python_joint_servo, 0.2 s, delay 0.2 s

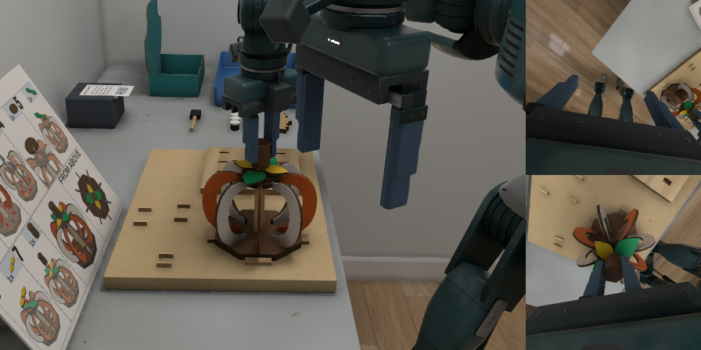R joints 82 67 -82 121 -92 92 133, 384 -276 176, 0 0 -100, -98 -18 0, 26. L joints 111 22 -94 76 -72 99 -125, 512 93 338, 0 0 -100, 0 -100 0, 110. Torso joints 414. Base. Camera 820 475 563, -45 -77 -44, -87 50 2
right.servo_j([1.428, 1.163, -1.425, 2.107, -1.613, 1.612, 2.326])
right.gripper.move(0.026)
left.servo_j([1.939, 0.377, -1.635, 1.322, -1.255, 1.724, -2.183])
left.gripper.move(0.110)
torso.move(0.414)
base.move(0.000, 0.000, 0.000)

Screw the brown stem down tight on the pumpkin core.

right.servo_j([1.418, 1.163, -1.413, 2.108, -1.613, 1.615, 2.594])
right.gripper.move(0.000)
